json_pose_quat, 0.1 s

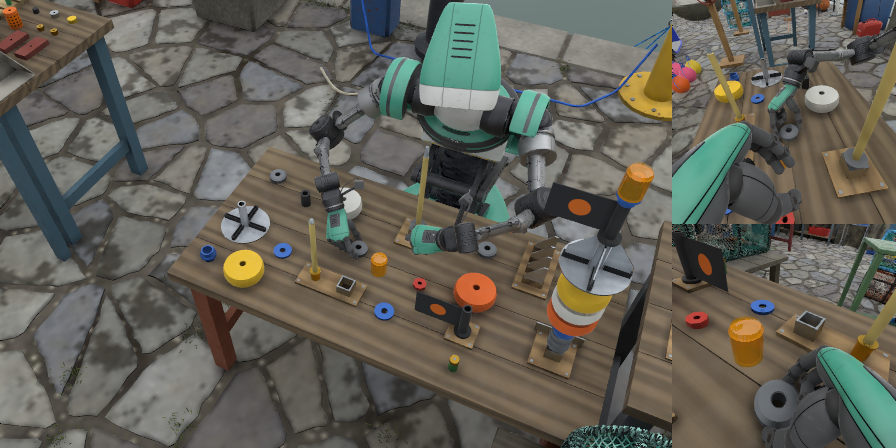R 591 -147 16, -13 47 -87, 97 26 0, 33, tips 15 13 124, 15 80 125, 6 44 67, -9 40 59, -21 39 54. L 610 69 186, -47 -7 -88, -18 98 1, 25, tips 15 -27 125, 24 -67 126, 6 -67 126, -10 -40 66, -22 -39 60. Base. Camera 1692 352 1523, -58 -30 -76, -44 90 -2
{"right": {"position": [0.591, -0.147, 0.016], "rotation": [0.203, -0.588, -0.768, -0.153], "gripper": 0.033, "thumb": [0.015, 0.013, 0.124], "index": [0.015, 0.080, 0.125], "middle": [0.006, 0.044, 0.067], "ring": [-0.009, 0.040, 0.059], "little": [-0.021, 0.039, 0.054]}, "left": {"position": [0.610, 0.069, 0.186], "rotation": [0.245, 0.087, -0.966, 0.016], "gripper": 0.025, "thumb": [0.015, -0.027, 0.125], "index": [0.024, -0.067, 0.126], "middle": [0.006, -0.067, 0.126], "ring": [-0.010, -0.040, 0.066], "little": [-0.022, -0.039, 0.060]}, "base": [0.000, 0.000, 0.000]}

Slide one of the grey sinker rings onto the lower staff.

{"right": {"position": [0.591, -0.146, 0.019], "gripper": 0.018, "thumb": [0.016, 0.037, 0.120], "index": [0.017, 0.056, 0.121], "middle": [0.006, 0.044, 0.064], "ring": [-0.009, 0.041, 0.057], "little": [-0.021, 0.040, 0.052]}, "left": {"index": [0.024, -0.066, 0.126], "ring": [-0.010, -0.040, 0.065], "little": [-0.021, -0.039, 0.060]}}
